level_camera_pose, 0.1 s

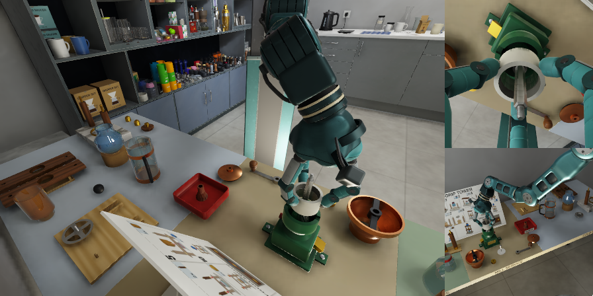R 147 282 263, 0 100 0, -82 0 58, 46, tips 0 -31 152, 28 16 152, -28 16 152. Base. Camera 447, -2 56 83, 100 3 0
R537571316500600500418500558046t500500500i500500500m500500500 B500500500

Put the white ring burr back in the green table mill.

R536576316500600500418500557032t500516494i479487490m521488491
